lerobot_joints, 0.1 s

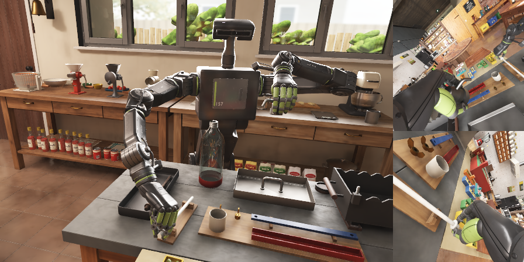R joints 84 37 -108 44 -42 36 98, 693 -317 52, 33 -14 -93, 52 86 5, 1, tips 15 35 124, 17 57 126, 6 45 63, -10 43 56, -22 42 51. L joints 101 45 -71 131 62 -83 67, 442 79 332, 29 -10 -95, -90 31 -31, 35, tips 16 -19 125, 22 -69 126, 4 -68 126, -13 -62 122, -28 -63 109. Torso joints 438. Base. Camera 1264 -307 540, -94 13 -32, 12 99 4
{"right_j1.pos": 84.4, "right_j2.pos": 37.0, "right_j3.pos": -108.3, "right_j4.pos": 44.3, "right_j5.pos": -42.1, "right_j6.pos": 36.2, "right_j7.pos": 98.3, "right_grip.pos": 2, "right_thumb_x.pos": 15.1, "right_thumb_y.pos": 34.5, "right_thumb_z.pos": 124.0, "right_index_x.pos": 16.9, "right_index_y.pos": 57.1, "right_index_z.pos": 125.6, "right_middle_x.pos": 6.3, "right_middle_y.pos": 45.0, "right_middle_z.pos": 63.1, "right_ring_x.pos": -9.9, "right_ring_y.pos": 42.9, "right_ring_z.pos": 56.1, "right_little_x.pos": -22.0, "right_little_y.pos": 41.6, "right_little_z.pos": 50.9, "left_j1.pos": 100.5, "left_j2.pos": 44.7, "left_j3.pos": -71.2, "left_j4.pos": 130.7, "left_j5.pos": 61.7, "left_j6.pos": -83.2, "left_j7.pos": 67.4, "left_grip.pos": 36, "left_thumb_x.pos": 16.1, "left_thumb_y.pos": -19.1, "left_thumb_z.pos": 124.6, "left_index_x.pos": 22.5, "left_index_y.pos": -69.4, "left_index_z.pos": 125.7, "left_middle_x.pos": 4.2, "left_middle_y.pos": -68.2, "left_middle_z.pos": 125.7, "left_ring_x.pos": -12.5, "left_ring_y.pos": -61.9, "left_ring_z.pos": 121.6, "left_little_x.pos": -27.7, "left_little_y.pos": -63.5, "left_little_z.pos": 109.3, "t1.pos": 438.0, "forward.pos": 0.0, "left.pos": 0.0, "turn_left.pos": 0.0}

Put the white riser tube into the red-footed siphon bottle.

{"right_j1.pos": 91.3, "right_j2.pos": 40.4, "right_j3.pos": -110.4, "right_j4.pos": 50.7, "right_j5.pos": -44.4, "right_j6.pos": 37.8, "right_j7.pos": 102.7, "right_grip.pos": 0, "right_thumb_x.pos": 16.9, "right_thumb_y.pos": 50.7, "right_thumb_z.pos": 118.1, "right_index_x.pos": 19.0, "right_index_y.pos": 41.2, "right_index_z.pos": 119.4, "right_middle_x.pos": 6.3, "right_middle_y.pos": 45.1, "right_middle_z.pos": 63.6, "right_ring_x.pos": -10.2, "right_ring_y.pos": 42.5, "right_ring_z.pos": 55.9, "right_little_x.pos": -21.3, "right_little_y.pos": 41.8, "right_little_z.pos": 51.6, "left_j1.pos": 100.6, "left_j2.pos": 44.6, "left_j3.pos": -71.2, "left_j4.pos": 130.7, "left_j5.pos": 61.8, "left_j6.pos": -83.3, "left_j7.pos": 67.5, "left_grip.pos": 21, "left_thumb_x.pos": 20.4, "left_thumb_y.pos": -59.2, "left_thumb_z.pos": 110.6, "left_index_x.pos": 20.2, "left_index_y.pos": -44.3, "left_index_z.pos": 116.7, "left_middle_x.pos": 5.0, "left_middle_y.pos": -54.4, "left_middle_z.pos": 120.7, "left_ring_x.pos": -12.5, "left_ring_y.pos": -61.9, "left_ring_z.pos": 121.6, "left_little_x.pos": -27.7, "left_little_y.pos": -63.4, "left_little_z.pos": 109.3, "t1.pos": 438.1, "forward.pos": 0.1, "left.pos": 0.0, "turn_left.pos": 0.0}
